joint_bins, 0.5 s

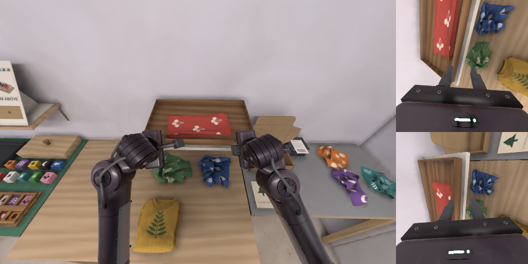R joints 4 16 -20 135 1 -94 108, 489 -149 1224, 67 0 -75, -74 -12 -66, 39. L joints 3 -7 -4 133 -49 -97 -36, 488 129 1224, 66 -5 -75, -75 -12 -65, 42. Torso joints 944. Base. Head 0 45. Camera 135 -1 1657, 71 0 -71, 0 -100 0

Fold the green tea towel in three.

105 123 130 111 129 139 112 102 114 148 114 108 133 139 159 104 128 128 128 128 128 128
